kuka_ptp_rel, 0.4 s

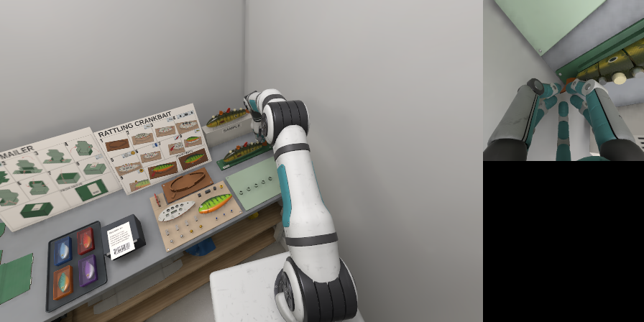R joints 6 58 64 -23 54 -8, 763 -151 78, 8 -33 -94, 97 26 -1, 24, tips 0 -20 146, 19 -6 147, 12 16 147, -12 16 147, -19 -6 147. Torso joints 699. Base. Camera 19 167 814, 63 -16 -76, -25 -97 0

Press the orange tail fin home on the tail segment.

PTP_REL {A1 0.00, A2 1.91, A3 0.34, A4 -3.05, A5 -2.49, A6 2.81}
GRIP(23.7)
